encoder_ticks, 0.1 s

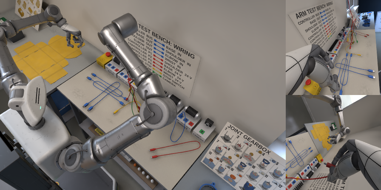R joints 124 59 -68 103 127 -61 -31, 534 13 1369, 46 10 -88, -22 98 0, 0, tips 18 41 122, 19 61 123, 7 48 68, -11 47 60. L joints 94 100 -100 87 -31 71 132, 522 420 1122, -25 -23 -94, -68 74 0, 10, tips 17 -32 122, 18 -70 123, 7 -47 80, -11 -43 71. Torso joints 680. Base. Camera 8 -637 2058, 45 42 -79, 68 -73 0
3455,2724,1270,3224,3490,1352,1691,0,18,41,122,19,61,123,7,48,68,-11,47,60,3114,3180,914,3041,1691,2851,3554,10,17,-32,122,18,-70,123,7,-47,80,-11,-43,71,680,0,0,2048

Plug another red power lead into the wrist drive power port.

3435,2737,1249,3278,3464,1397,1705,0,21,72,103,25,33,103,7,48,68,-11,47,60,3115,3179,914,3040,1691,2852,3556,10,17,-32,122,18,-69,123,7,-47,79,-11,-43,71,678,0,0,2048
